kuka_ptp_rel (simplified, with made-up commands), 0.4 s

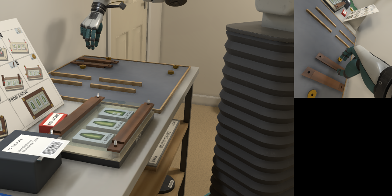R joints 20 62 61 89 -75 -70, 417 -617 100, 5 -7 -100, 78 63 0, 38, tips 15 20 125, 24 73 125, 7 73 125, -10 40 66, -22 39 60. Torso joints 389. Base. Camera 1093 753 434, -54 -77 -35, -82 57 3

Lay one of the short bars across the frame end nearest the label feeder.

PTP_REL {A1 -1.97, A2 -1.03, A3 0.35, A4 0.40, A5 2.38, A6 -0.80}
GRIP(37.9)
